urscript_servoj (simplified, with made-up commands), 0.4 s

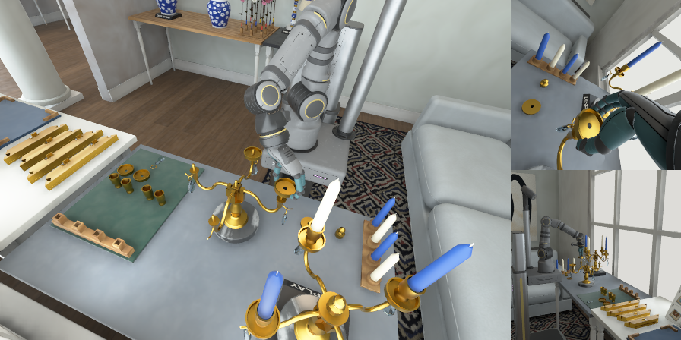R joints 52 -6 38 126 46 57 -100, 392 25 226, 0 -3 -100, 50 86 -3, 48, tips 13 9 104, 21 70 105, 5 70 105. Torso joints 526. Base. Camera 791 60 656, -69 -20 -70, -34 94 7
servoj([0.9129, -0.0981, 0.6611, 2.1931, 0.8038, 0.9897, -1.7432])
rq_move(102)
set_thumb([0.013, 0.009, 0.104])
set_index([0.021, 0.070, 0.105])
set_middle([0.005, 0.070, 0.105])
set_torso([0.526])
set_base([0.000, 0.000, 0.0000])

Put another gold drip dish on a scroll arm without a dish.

servoj([0.9119, -0.0626, 0.6592, 2.2036, 0.8088, 0.9515, -1.7752])
rq_move(147)
set_thumb([0.013, 0.020, 0.103])
set_index([0.020, 0.064, 0.105])
set_middle([0.005, 0.064, 0.104])
